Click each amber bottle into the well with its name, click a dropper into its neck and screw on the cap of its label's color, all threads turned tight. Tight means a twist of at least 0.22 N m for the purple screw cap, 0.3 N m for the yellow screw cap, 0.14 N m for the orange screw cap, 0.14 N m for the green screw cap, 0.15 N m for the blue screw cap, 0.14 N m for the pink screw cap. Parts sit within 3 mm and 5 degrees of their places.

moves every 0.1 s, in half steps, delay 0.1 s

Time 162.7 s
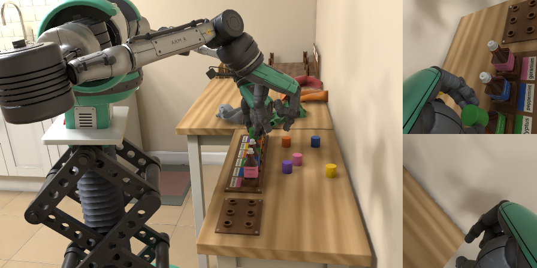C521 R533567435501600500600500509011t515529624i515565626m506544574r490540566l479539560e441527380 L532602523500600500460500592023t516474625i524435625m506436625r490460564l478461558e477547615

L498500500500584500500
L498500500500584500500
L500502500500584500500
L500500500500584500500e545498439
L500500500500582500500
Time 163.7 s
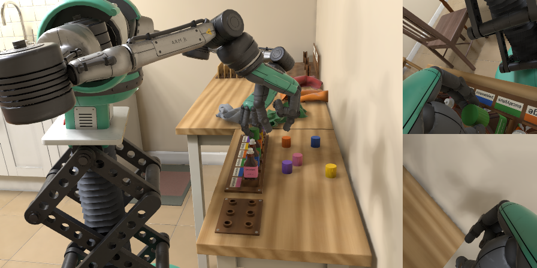C521 R533567435501600500600499509011t515529624i515565626m506544574r490540566l479539560e441527380 L532602523500600499582501558023t516474625i524435625m506436625r490460564l478461558e494548590

Lt500501500
L500500500500502500500t500502500i500498500m500498500
Lt500502500i500497500m500497500
Lt500503500i500497500m500497500
Lt500504500i500494500m500493500r500500501l500500501
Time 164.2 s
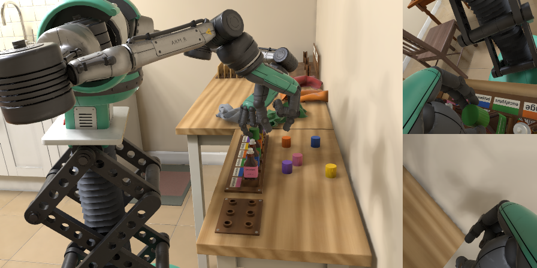C521 R533567435501600500600499509011t515529624i515565626m506544574r490540566l479539560e441527380 L532602522500600499587501550028t516476625i524433625m506434625r490460564l478461558e495547587

Lt499503500
Lr500500502
Ll501500501
L500500502502490500500e498494510
L500498502502482498500
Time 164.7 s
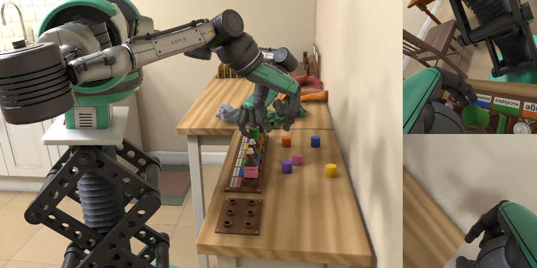C521 R533567435501600500600499509011t515529624i515565626m506544574r490540566l479539560e441527380 L532602522500600499587501550037t515480625i524427625m506427625r490460566l478461559e495547587

L500498502500478498500
L500498500500472500500
L500498502500450500500
L500496502500424500500
L500496502500404500500e452502581
